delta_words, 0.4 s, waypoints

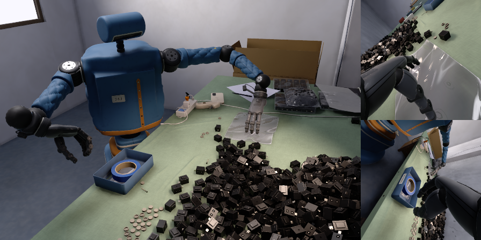R -368 520 813, 45 84 -31, 62 -5 78, 28, tips 17 24 124, 25 68 125, 6 69 125, -15 69 121. L 324 664 1246, 1 100 -1, 42 1 91, 96, tips 16 26 115, 30 -117 115, 6 -120 115, -19 -118 114. Camera 1420, -2 44 90, 100 5 0

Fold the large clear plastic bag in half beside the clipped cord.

R down 1 open 1t500500500i500500500m500500500r500500500 L left 1 down 3 near 1 tipleft 1t501507497i501495498m500497499r499495496
